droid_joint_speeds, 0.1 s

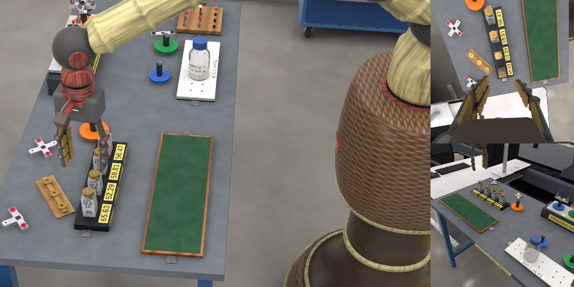R joints -20 53 13 48 0 66 121, 790 269 190, 1 0 -100, -98 20 -1, 65. Torso joints 212. Camera 529 1379 1231, -1 -75 -66, -100 -3 4

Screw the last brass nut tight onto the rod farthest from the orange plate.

done
